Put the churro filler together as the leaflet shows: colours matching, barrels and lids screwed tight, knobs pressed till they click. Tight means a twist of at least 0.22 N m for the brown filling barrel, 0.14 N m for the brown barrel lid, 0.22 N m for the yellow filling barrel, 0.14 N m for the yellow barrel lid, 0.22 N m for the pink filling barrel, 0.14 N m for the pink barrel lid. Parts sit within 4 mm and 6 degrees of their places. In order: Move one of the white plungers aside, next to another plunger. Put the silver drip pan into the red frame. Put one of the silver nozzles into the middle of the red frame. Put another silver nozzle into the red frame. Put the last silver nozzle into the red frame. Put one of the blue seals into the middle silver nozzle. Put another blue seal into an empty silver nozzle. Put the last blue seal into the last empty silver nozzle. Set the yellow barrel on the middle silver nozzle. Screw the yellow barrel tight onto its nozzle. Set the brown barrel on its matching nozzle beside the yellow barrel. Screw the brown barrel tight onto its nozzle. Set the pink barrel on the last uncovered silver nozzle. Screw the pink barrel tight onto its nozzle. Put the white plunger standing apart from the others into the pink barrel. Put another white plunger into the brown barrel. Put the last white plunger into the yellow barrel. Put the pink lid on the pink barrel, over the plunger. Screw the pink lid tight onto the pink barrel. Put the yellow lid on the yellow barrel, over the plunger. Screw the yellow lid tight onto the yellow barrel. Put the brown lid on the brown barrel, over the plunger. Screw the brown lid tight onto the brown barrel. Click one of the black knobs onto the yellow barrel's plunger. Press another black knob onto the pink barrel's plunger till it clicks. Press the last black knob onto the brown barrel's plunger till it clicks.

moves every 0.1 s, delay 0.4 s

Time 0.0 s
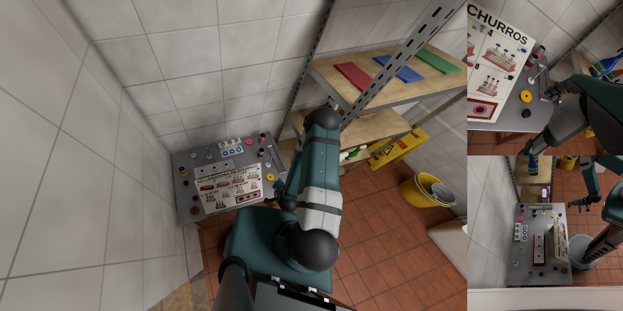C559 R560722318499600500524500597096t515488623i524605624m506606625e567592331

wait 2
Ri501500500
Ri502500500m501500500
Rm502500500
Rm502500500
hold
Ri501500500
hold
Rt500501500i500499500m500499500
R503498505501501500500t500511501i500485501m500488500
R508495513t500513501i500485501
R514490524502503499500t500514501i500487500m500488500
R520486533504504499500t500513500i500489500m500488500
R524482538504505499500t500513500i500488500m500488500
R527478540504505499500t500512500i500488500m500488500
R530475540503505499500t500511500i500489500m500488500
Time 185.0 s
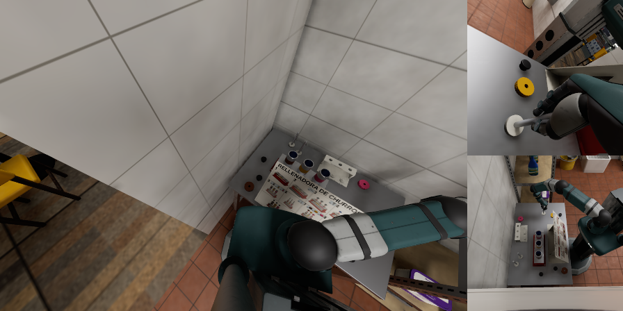C559 R676708271497599510405500470006t515532625i524551626m506554626e632604266

R493468506500498500500
R487460513500497500500m500496498
R483455518500495500500t500507498i499496498m500495497
R479454521500494501500t500508497i499496498
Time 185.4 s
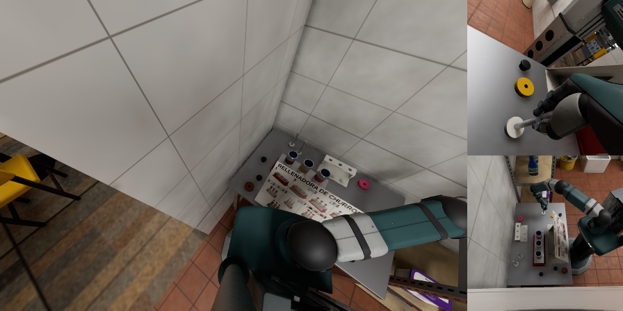C559 R676706271497599510405500470004t515534624i524552625m506555625e631601266

R476456523500493501500t500509497m500495498
R475459526500493501500i499496499
R472462528500492501500
R470465530500491501500
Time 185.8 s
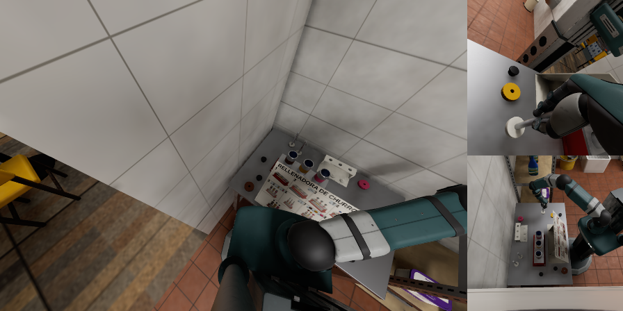C559 R670689277497599510406501465003t516534624i524550625m506554625e625583270

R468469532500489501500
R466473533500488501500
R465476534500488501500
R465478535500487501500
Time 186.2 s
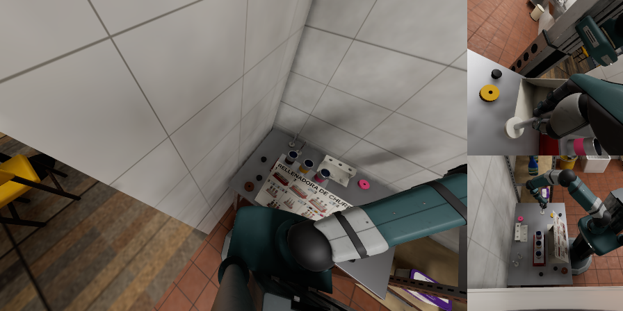C559 R661675286496599509410501456003t515535624i524550625m506554625e618571274

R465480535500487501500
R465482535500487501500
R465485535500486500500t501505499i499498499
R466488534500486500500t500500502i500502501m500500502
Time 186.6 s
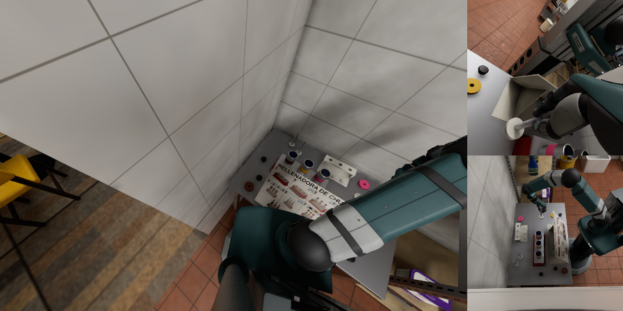C559 R645662302494600508420500440002t516535624i524549625m506555626e603558284

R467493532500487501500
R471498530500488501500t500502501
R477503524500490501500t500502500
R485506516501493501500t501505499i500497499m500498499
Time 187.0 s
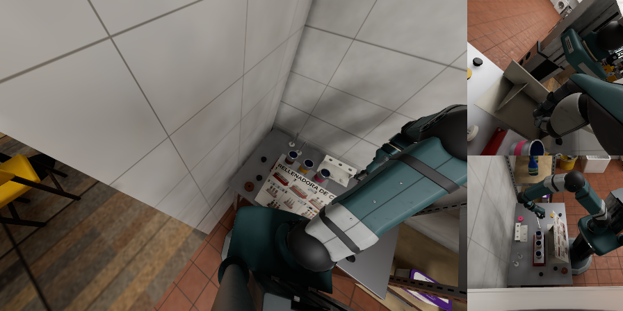C559 R631655316493600507431500427000t515540623i523548625m506550624e594554289

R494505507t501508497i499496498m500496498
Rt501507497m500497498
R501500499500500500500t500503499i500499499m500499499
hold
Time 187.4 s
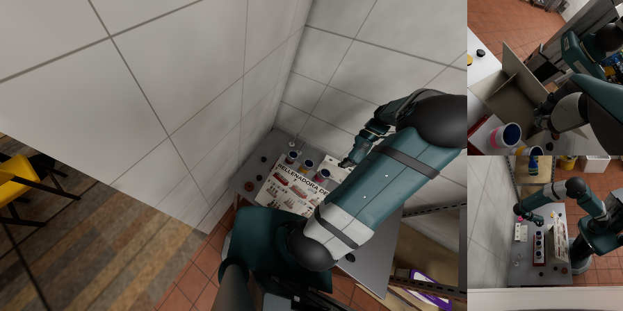C559 R618654330491600505446499416000t515540625i524551626m506550626e586553297

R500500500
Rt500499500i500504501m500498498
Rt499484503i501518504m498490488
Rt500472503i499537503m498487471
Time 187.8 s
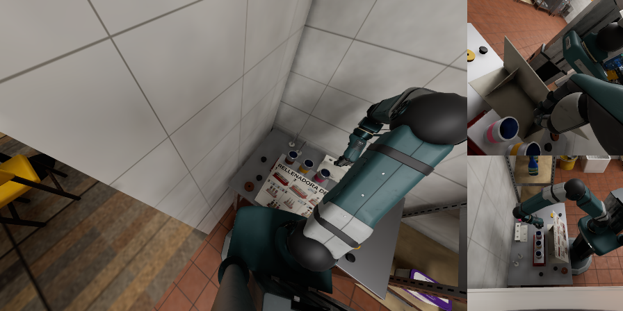C559 R617655331491599505447500415000t515541624i524550625m506550625e586553297

Rt498458500i493545499m499493459
Rt501465498i491535496m501503465
Rt501476497i493520495m502506480
Rt501486497i496508497
hold
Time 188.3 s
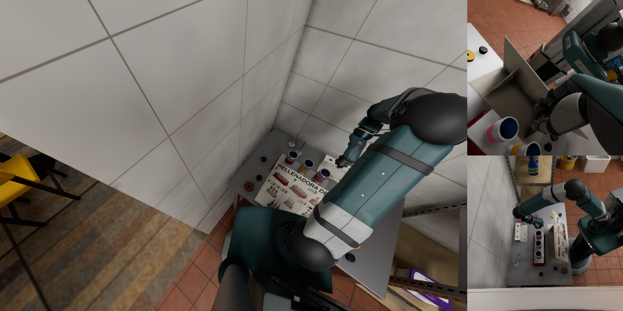C559 R617655331491599505447500415021t515522627i525577629m504538603e586554297

hold
Ri500501500
hold
hold
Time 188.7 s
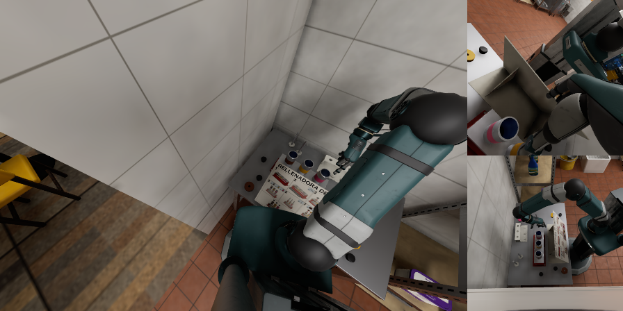C559 R617655331491599505447500415069t516490624i516605624m506543575e586553297

R507506496502500501500t500516502i500488502
R515514491503500502500t500517500
R524523485505500504500t500514497i500487500
R530528481507500504500t500509492i500489492
R534532478509499504500t500511485i500488487
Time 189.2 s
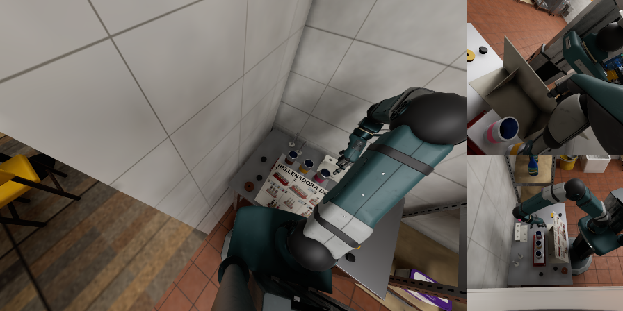C559 R617655331491599505447500415071t515488623i515605624m506543575e587554297

R536534477509499504500t500510486i500489484
R536536477509499503500t501511490i501490489
R536536478509498503500t501510496i501490495
R535536479509498502500t501507499i501491499
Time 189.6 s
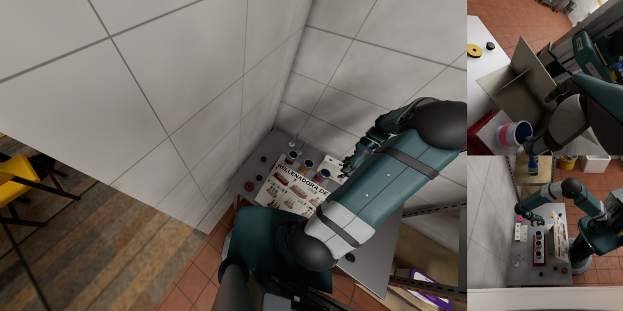C559 R625664325486598512447503415044t516506621i515588624m506543575e593557295

R535536479509497501500t501508500i501495500
R533537480509497501500t500504500
R531538482508497501500t499497499i500498499m500501499
R528538484507497500500t500499499i500497500
